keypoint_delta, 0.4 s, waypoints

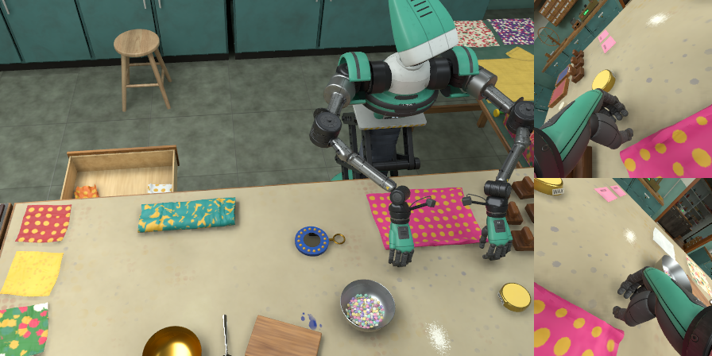R 460 1385 885, 0 100 0, 10 0 -100, 24, tips 15 27 125, 21 66 126, 4 66 125, -12 67 122, -28 69 109. L 749 1388 914, 0 100 1, -10 -1 100, 25, tips 15 -27 124, 21 -67 125, 4 -67 126, -12 -66 122, -28 -69 109. Base. Camera 2270, 1 75 66, 100 -1 0

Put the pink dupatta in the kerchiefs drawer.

R500497501500499504501499495t500498500i500503500m500503500r500503500l500502500 L500496502501501504501501495t500502500i500497500m500497500r500497500l500497500 B500500500
